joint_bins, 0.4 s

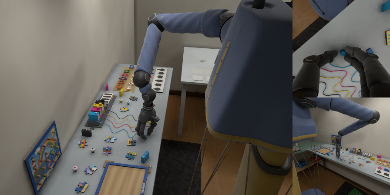R joints 75 45 -119 125 -59 -32 113, 460 -193 826, 4 4 -100, 63 78 5, 18, tips 0 -21 177, 15 20 178, -15 20 178. Torso joints 877. Base. Camera 265 1012 1842, 14 -84 -53, -99 -17 1

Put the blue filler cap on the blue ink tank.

128 128 128 128 128 128 128 14 128 133 128 128 124 128 128 124 128 128 128 128 128
